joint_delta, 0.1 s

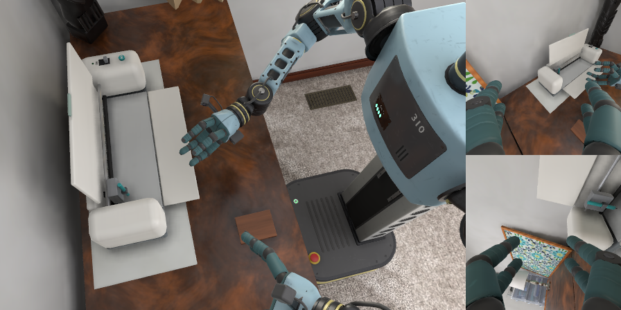R joints 2 47 -35 122 -62 -16 -92, 516 -110 231, 87 50 7, 16 -15 -98, 64, tips 19 -40 131, 19 40 131, -19 40 131, -19 -40 131. L joints 38 90 -22 132 -85 39 -87, 488 207 399, 69 -56 -47, -65 -76 -5, 112, tips 19 66 131, 19 -66 131, -19 -66 131, -19 66 131. Torso joints 677. Camera 501 254 972, -9 -40 -91, -97 23 0

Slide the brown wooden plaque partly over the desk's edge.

R543377369466622304379501t500501500i500500500m500500500r500500500 L500501500500501498499500
